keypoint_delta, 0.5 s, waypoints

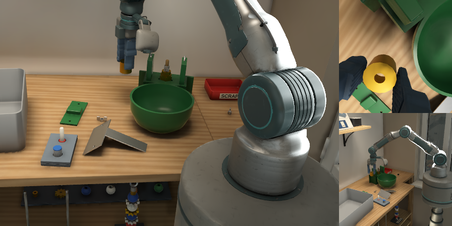R -82 570 1276, 0 100 0, 50 0 -87, 40. Base. Camera 741, 5 50 86, 100 -9 0

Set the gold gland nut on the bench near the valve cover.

R440606473531501499469500501 B500500500
